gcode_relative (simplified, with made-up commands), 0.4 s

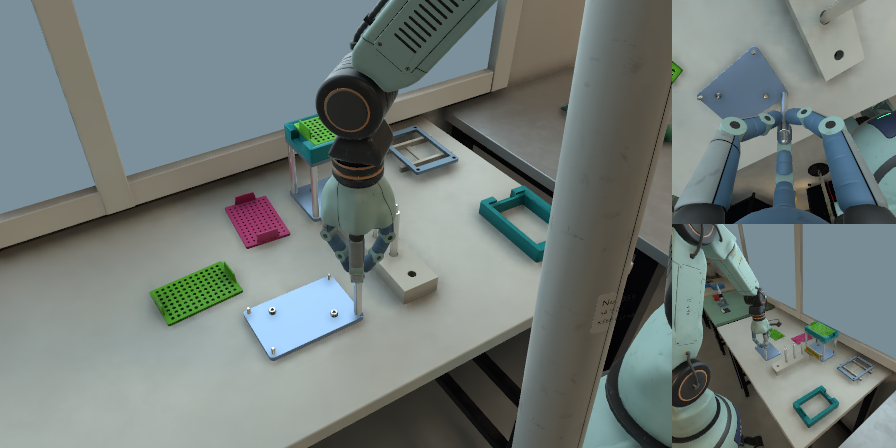R 243 276 103, 0 0 -100, -75 -66 0, 6, tips 0 -11 146, 11 4 146, -9 6 146. Base. Camera -291 432 634, 75 -18 -64, -25 -97 -2

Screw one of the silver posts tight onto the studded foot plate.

G91 G1 X0.9 Y-0.3 Z-3.6 A0.5 B-0.1 C-23.3 S0.0
M100 (thumb) 0.0 -2.4 1.6
M100 (index) 4.0 4.6 3.8
M100 (middle) -5.3 2.5 3.2
